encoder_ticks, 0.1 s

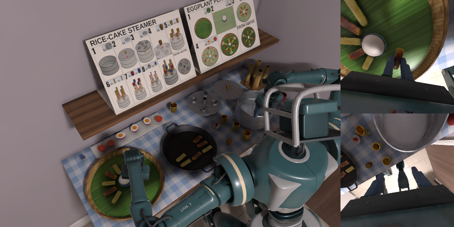R joints 117 47 -96 125 113 -91 -100, 335 -154 187, 0 0 -100, -4 -100 0, 76. L joints 83 109 -87 117 -90 85 -16, 268 507 57, 1 0 -100, -40 -91 0, 19. Torso joints 264. Base. Camera -276 567 1090, 63 -24 -74, -36 -93 0
3381,2582,960,3470,3339,1007,908,76,2987,3290,1055,3377,1029,3011,1864,19,264,0,0,2048

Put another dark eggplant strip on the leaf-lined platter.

3381,2582,960,3470,3339,1007,908,76,2972,3329,1054,3309,1037,2997,1827,16,264,0,0,2048
